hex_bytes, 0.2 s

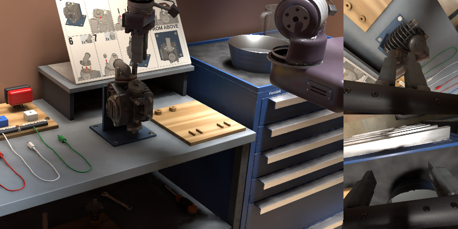R 441 481 1700, 0 100 0, -80 0 -60, 94. L -59 471 1466, 1 100 0, -31 1 -95, 19. Base. Camera 703, 2 40 92, 100 -6 0

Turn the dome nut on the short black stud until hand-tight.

8008008008008008000007568837337F67FB55ACB2800800800
